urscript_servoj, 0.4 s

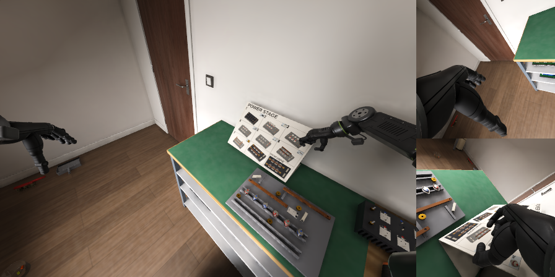R joints 97 71 -110 55 136 -69 -79, 517 -516 224, 0 0 -100, 61 79 0, 20, tips 14 17 91, 14 63 91, 5 37 62, -9 34 55, -18 33 50. L joints 156 84 -129 127 86 -80 42, 424 330 404, 0 0 -100, -100 0 0, 81, tips 13 10 103, 18 -89 104, 3 -90 105, -11 -90 102, -24 -88 86. Torso joints 834. Base. Camera 136 -12 661, 75 -10 -65, -13 -99 0
servoj([1.6889, 1.2310, -1.9214, 0.9645, 2.3816, -1.2108, -1.3773]) # right
rq_move(190) # right
set_thumb([0.014, 0.017, 0.091]) # right
set_index([0.014, 0.063, 0.091]) # right
set_middle([0.005, 0.037, 0.062]) # right
set_ring([-0.009, 0.034, 0.055]) # right
set_little([-0.018, 0.033, 0.050]) # right
servoj([2.7219, 1.4732, -2.2533, 2.2145, 1.5007, -1.3991, 0.7311]) # left
rq_move(0) # left
set_thumb([0.013, 0.010, 0.103]) # left
set_index([0.018, -0.089, 0.104]) # left
set_middle([0.003, -0.090, 0.105]) # left
set_ring([-0.011, -0.090, 0.102]) # left
set_little([-0.024, -0.088, 0.086]) # left
set_torso([0.834])
set_base([0.000, 0.000, 0.0000])

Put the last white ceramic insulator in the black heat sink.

servoj([1.6706, 1.2539, -1.9145, 1.0105, 2.3837, -1.2387, -1.4505]) # right
rq_move(191) # right
set_index([0.014, 0.062, 0.091]) # right
set_middle([0.005, 0.037, 0.063]) # right
